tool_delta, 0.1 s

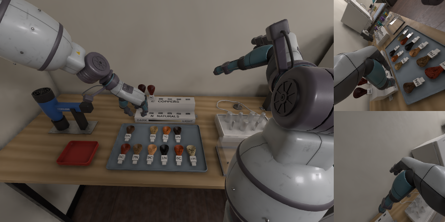R 195 139 402, -37 39 84, 80 -33 50, 119, tips 21 -14 152, 30 130 154, 6 130 155. L -134 424 505, -2 96 27, -100 -3 2, 18, tips 22 -31 153, 22 -85 155, 8 -55 92. Camera 541, 0 63 78, 100 0 0

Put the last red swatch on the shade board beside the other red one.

R500500501500500500500t500500500 L543520496499530502499t500500500i500500500m500501502
